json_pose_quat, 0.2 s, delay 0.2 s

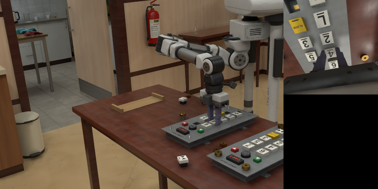R 452 390 49, 0 0 -100, -49 87 0, 29. Base. Camera 781 1646 585, -4 -95 -30, -99 7 -8
{"arm": {"position": [0.452, 0.390, 0.049], "rotation": [0.002, 0.254, -0.967, 0.002], "gripper": 0.029}, "base": [0.000, 0.000, 0.000]}

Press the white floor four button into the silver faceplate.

{"arm": {"position": [0.452, 0.390, 0.034], "rotation": [0.005, 0.254, -0.967, 0.003], "gripper": 0.019}}
